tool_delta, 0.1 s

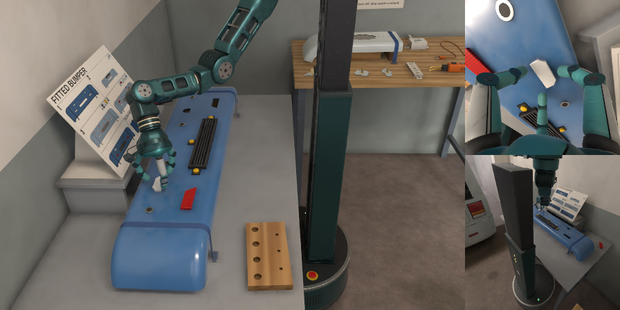R -250 700 938, -2 100 0, -42 -1 91, 59, tips 0 -38 152, 33 19 152, -33 19 152. Base. Camera 845, -3 56 83, 100 6 0

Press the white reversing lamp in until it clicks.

R503518496494499500499t500500500i500500500m500500500
